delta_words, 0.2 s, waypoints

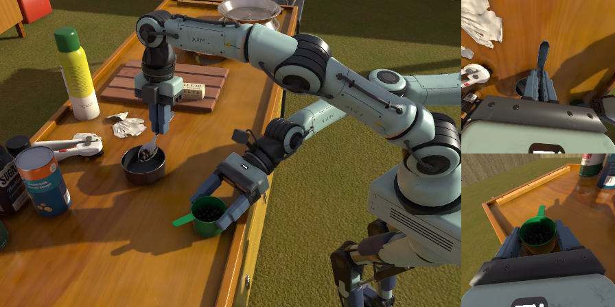R -38 589 518, -68 32 -65, -69 0 72, 68. L -160 552 742, -6 99 -13, 93 1 -36, 10. Camera 1531, 0 65 76, 100 0 0

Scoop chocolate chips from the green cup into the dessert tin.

R right 0 tipaway 0 close 3 L left 3 up 9 tipaway 13 ccw 2 tipright 1 close 2
